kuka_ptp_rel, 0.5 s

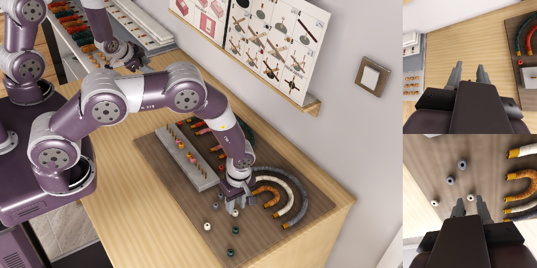R joints 18 51 26 78 1 25 -109, 472 -322 55, 0 1 -100, 100 0 0, 31. L joints 15 21 32 119 0 -35 -34, 483 298 203, 67 18 -72, -18 -90 -39, 36. Torso joints 766. Base. Camera 36 -864 973, 37 64 -67, 86 -51 0

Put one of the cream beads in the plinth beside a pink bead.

R: PTP_REL {A1 0.16, A2 0.25, A3 -0.09, A4 -0.29, A5 -0.02, A6 0.14, A7 -0.14}
L: PTP_REL {A1 -0.05, A2 -0.01, A3 -0.01, A4 0.00, A5 0.08, A6 0.01, A7 -0.04}
